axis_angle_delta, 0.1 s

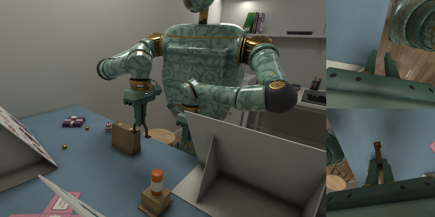R 465 -44 176, 0 1 -100, 100 -6 0, 11. L 289 64 63, 1 -1 -100, -99 11 -1, 20. Base. Camera 954 333 454, -81 -47 -34, -52 85 4

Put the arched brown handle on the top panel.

right position: -1.6 -3.6 1.8; rotation: 0.11 0.33 -0.94 0.8; gripper: 0.6
left position: 0.0 0.0 0.0
base: 0.0 0.0 0.0
